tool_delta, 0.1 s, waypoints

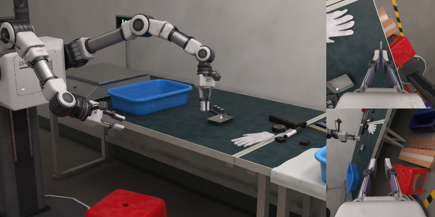R -159 516 1565, 79 44 43, -8 76 -65, 20. L 163 553 1857, -2 95 -32, -92 -14 -37, 3. Camera 694, 0 29 96, 100 1 0

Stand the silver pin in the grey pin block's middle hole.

R510474517518507496500 L521531499497504507497
